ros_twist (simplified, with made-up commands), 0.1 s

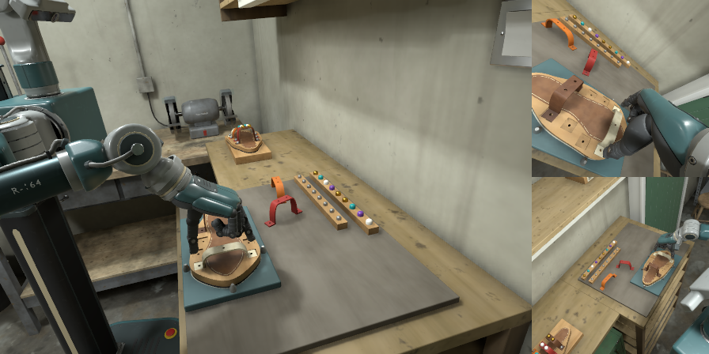R 468 -307 84, 0 0 -100, 97 23 0, 60, tips 15 -5 124, 15 97 126, 6 43 74, -10 40 66, -22 39 59. Base. Camera 560 -780 415, -1 91 -41, 100 -2 -8

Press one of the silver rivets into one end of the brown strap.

twist: {linear: {x: 0.030, y: 0.073, z: 0.110}, angular: {x: 0.00, y: 0.00, z: 0.17}}
gripper: {position: 0.045}
thumb: {thumb_x: 0.001, thumb_y: 0.031, thumb_z: -0.043}
index: {index_x: 0.000, index_y: 0.000, index_z: -0.012}
middle: {middle_x: 0.000, middle_y: 0.000, middle_z: 0.000}
ring: {ring_x: 0.000, ring_y: 0.000, ring_z: 0.000}
little: {little_x: 0.000, little_y: 0.000, little_z: 0.000}
cmd_vel: {linear: {x: 0.000, y: 0.000}, angular: {z: 0.00}}
